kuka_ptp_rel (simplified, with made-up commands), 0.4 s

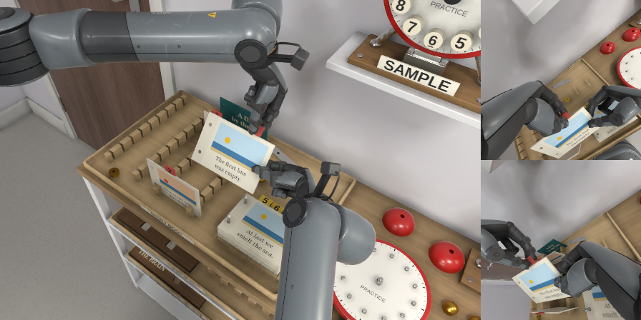R joints 26 42 -23 99 89 -52 67, 616 -78 192, -18 97 -17, 86 6 -51, 0, tips 17 40 122, 24 53 124, 6 52 124, -13 41 59. L joints 87 20 -65 59 77 -92 60, 651 -33 250, -48 -5 -87, -87 -10 48, 1, tips 17 -39 123, 24 -57 125, 6 -56 124, -14 -43 56. Torso joints 638. Base. Camera 252 -340 727, 50 43 -75, 67 -74 2

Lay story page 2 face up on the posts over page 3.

R: PTP_REL {A1 0.46, A2 0.97, A3 -0.50, A4 0.19, A5 -0.30, A6 -1.43, A7 3.20}
R: SET_ring({ring_x 0.0, ring_y 1.0, ring_z -0.5})
L: PTP_REL {A1 -2.06, A2 8.59, A3 -0.55, A4 14.10, A5 -2.61, A6 1.22, A7 5.22}
L: GRIP(12.2)
L: SET_thumb({thumb_x -0.1, thumb_y 6.4, thumb_z 0.2})
L: SET_index({index_x 0.1, index_y -4.3, index_z 0.1})
L: SET_middle({middle_x 0.0, middle_y -4.3, middle_z 0.2})
L: SET_ring({ring_x -0.1, ring_y 1.1, ring_z 5.0})
SET_torso({t1 1.1})
